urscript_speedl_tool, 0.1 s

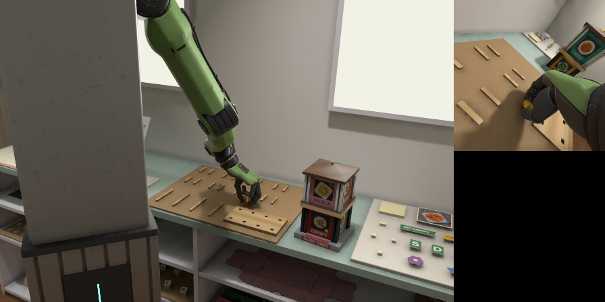R 78 654 1268, 0 100 -1, 96 0 -28, 17, tips 16 30 124, 24 62 125, 7 61 125, -10 40 61. Base. Camera 685, 0 35 94, 100 -1 0

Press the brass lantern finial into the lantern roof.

speedl(in_tool([0.000, 0.000, 0.000, 0.00, 0.00, 0.00]), a=5)
rq_move(249)
set_thumb([0.000, 0.000, 0.000])
set_index([0.000, 0.000, 0.000])
set_middle([0.000, 0.000, 0.000])
set_ring([0.000, 0.010, -0.012])
set_base([0.000, 0.000, 0.00])
